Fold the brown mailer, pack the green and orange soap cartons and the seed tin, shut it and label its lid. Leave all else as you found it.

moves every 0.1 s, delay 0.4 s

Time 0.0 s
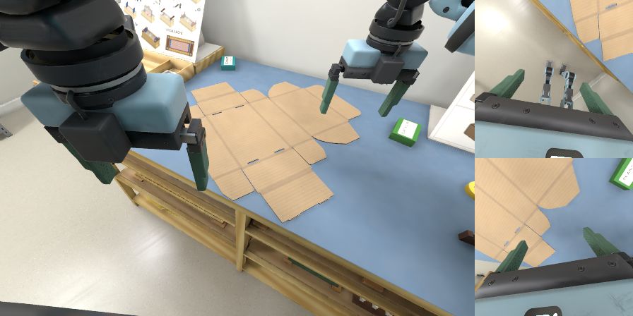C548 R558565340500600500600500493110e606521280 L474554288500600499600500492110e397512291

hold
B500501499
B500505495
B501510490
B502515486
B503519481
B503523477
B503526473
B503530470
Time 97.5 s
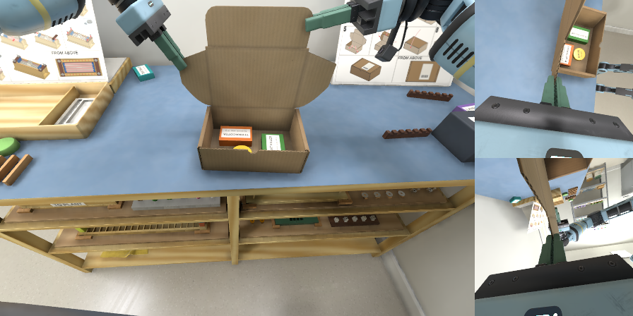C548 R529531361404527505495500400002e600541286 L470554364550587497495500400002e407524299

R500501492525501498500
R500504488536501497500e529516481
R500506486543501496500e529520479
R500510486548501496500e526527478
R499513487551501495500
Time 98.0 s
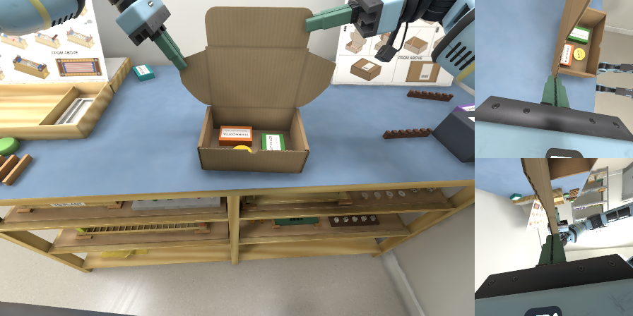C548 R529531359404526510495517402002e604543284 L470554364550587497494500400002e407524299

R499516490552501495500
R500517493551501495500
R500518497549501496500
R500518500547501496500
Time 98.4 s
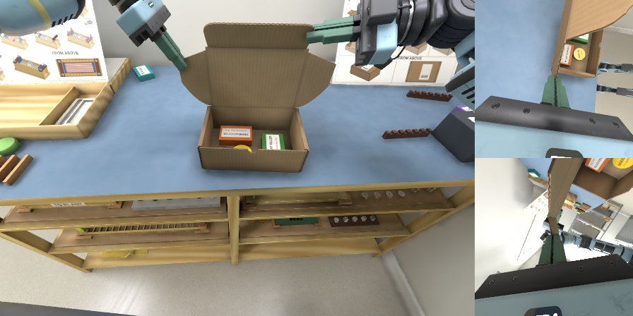C548 R529535353405517526496576435002e615555275 L470554364550587498495500400002e407524299

R499518502547502496500e476548494
R499517505545502497500e461551498
R500515507541501497500e454545502
R500513508536501498500e460529504
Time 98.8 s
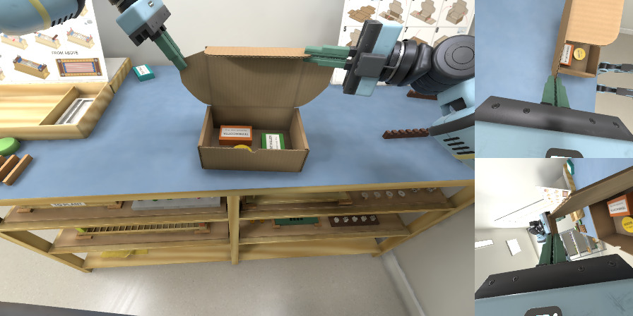C548 R529542350405499531500600503002e613574269 L470554364550587498495500400002e407524299

R499509506523501499500
R499504503509502499512
R499501501499502500500
R500500499493501501511
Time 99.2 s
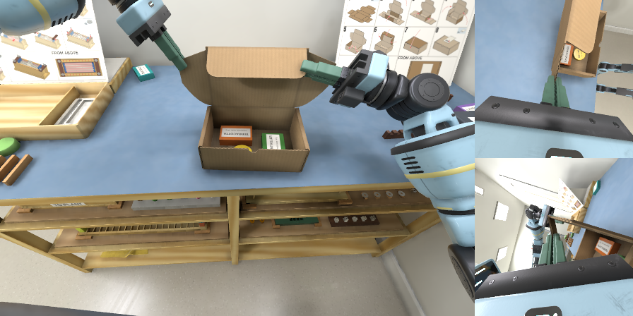C548 R529548352405483526502579561002e597591270 L470554364550587497495500400002e407524299

R511500494489500501500
R526501489487500500506
R539500487492500500500
R543497487500499500503
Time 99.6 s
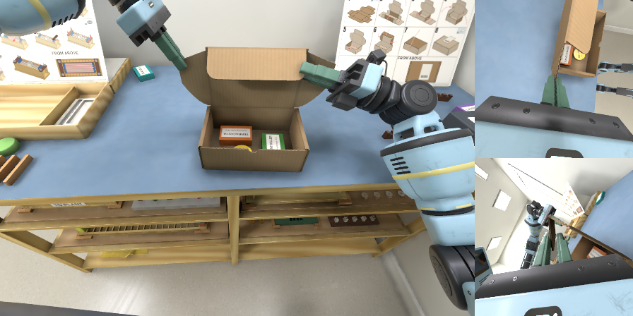C548 R529548353405482527503577564020e595592270 L470554364550587497495500400002e407524299

R533494492507496493500
R520494499512492484500
R509494504514489479500
R504495506514488477500
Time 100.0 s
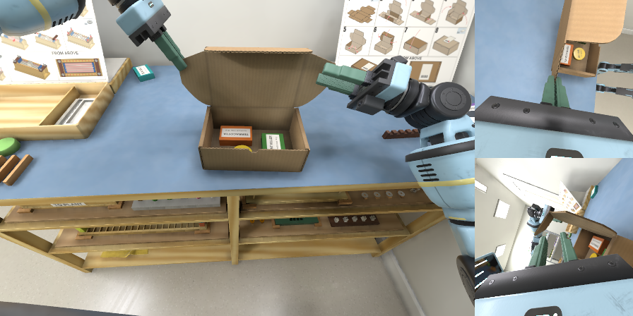C548 R543548348405485528503583555029e605591264 L470554364550587497494500400002e407524299

R502495506514488476500
R502495506514488475503
R502495507513488476500
R503495508513489476500
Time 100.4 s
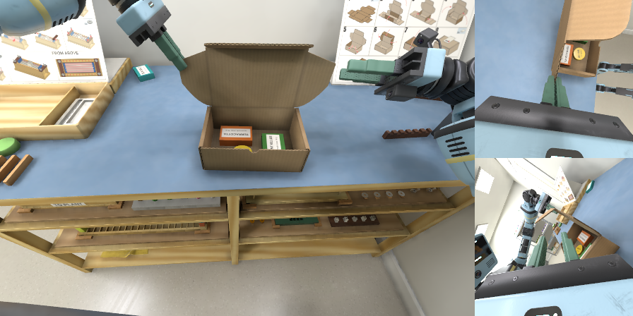C548 R549546349401508513515568572029e607577273 L470554364550587497494500400002e407524299

R504495508514489476500
R504495508514488476503
R505495509513488476500
R505495510514489475500
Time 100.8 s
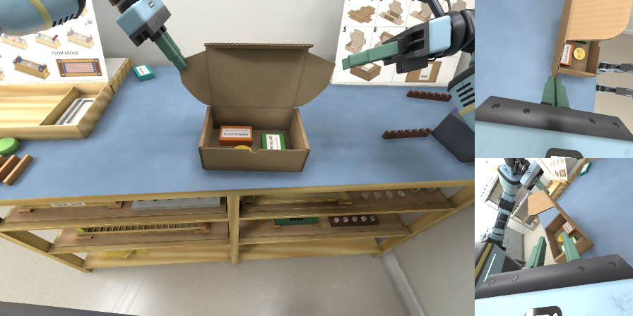C548 R550544352409541501521545587032e603558283 L470554364550587497494500400002e407524299

R505495510514489475500
R505496510514489476500
R497509508510491483500
R486526505505496491497
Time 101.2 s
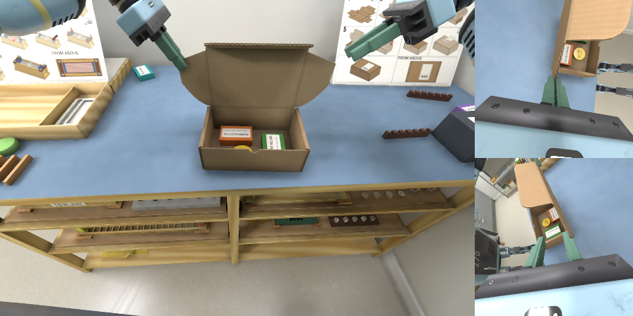C548 R553542356429571498516518597035e595540289 L470554364550587497494500400002e407524299

R483533503502499497500e504522501
R486525502501500499467
R492514501500500500500
R496505500
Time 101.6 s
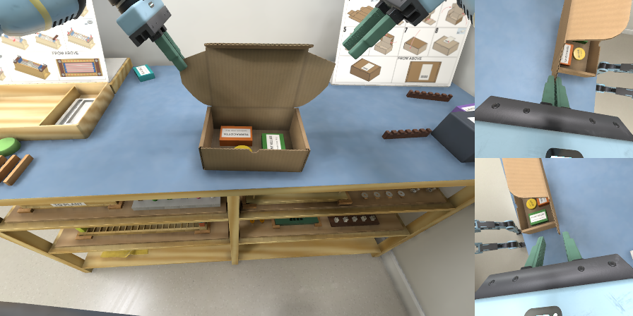C548 R551546359450586503506501600033e590535290 L470554364550587497494500400002e407525299

hold
hold
hold
R499501496500509500500 L501500496500490500500
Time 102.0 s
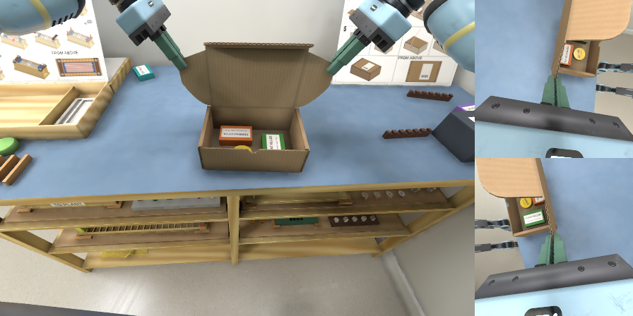C548 R547553359450587503506500600002e591540290 L470554364550587497494500400002e407524299

R498501491500520500500 L501500491500479500500
R496501487499530500500 L503500487500470500500e468493483
R494500485499536501500 L505500485500465500500e472487482
R491500486499538500500 L507500485500462500500e480481483
R489500487499538500500 L509500486499462500500e491478487
